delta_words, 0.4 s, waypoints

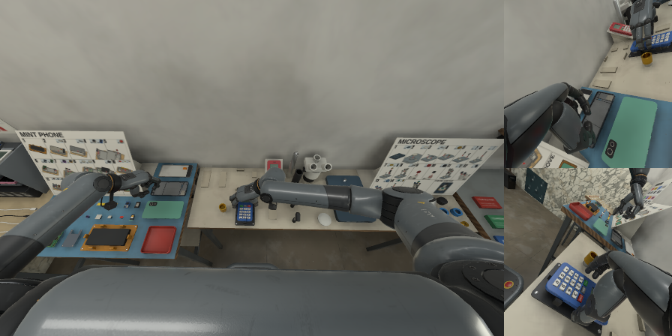R -31 712 288, -3 100 -2, -100 -3 2, 73, tips 17 2 124, 28 91 125, 6 92 125, -13 40 66. L -411 619 310, 1 100 1, -58 1 -81, 2, tips 18 -33 108, 25 -60 109, 6 -44 75, -13 -40 67. Base. Camera 759, 0 83 56, 100 0 0

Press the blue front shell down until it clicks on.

R right 1 up 13 tipaway 0 open 1t500500500i500500500m500500500r500500500 L right 0 open 1t500500500i500500500m500500499r500500500 B500500500
